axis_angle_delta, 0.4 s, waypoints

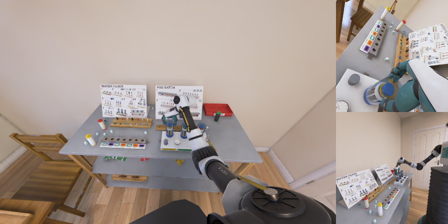R 568 -252 159, 0 -1 -100, 59 81 -1, 49, tips 16 15 125, 23 78 125, 6 79 125, -10 41 57, -22 41 52. Base. Head -22 40. Camera 70 -37 723, 71 -29 -64, -38 -93 0

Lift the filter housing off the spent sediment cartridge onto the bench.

position: 0.2 0.0 0.3; rotation: 0.04 0.01 1.00 19.3; gripper: 3.4; thumb: 0.1 3.6 -1.0; index: -0.2 -1.8 -0.4; middle: 0.0 -1.9 -0.6; ring: -0.1 0.1 -0.1; little: 0.0 0.0 0.0
base: 0.0 0.0 0.0
head: -0.1 0.0
